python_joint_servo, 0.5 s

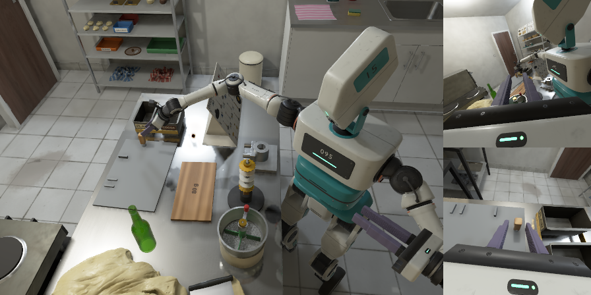R joints 104 92 -116 69 -119 43 48, 424 -836 137, 40 -58 -71, -82 -57 0, 47. L joints 49 58 1 98 -32 88 -47, 361 229 508, -5 -100 -7, -98 6 -18, 32. Torso joints 381. Base. Camera 895 316 1210, -45 -53 -72, -74 67 -3
right.servo_j([1.820, 1.607, -2.030, 1.201, -2.069, 0.755, 0.846])
right.gripper.move(0.047)
left.servo_j([0.850, 1.008, 0.010, 1.712, -0.566, 1.544, -0.817])
left.gripper.move(0.032)
torso.move(0.381)
base.move(0.000, 0.000, 0.000)

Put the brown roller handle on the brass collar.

right.servo_j([1.723, 1.467, -2.096, 1.053, -2.062, 0.699, 1.046])
left.servo_j([0.850, 1.008, 0.009, 1.711, -0.566, 1.545, -0.817])
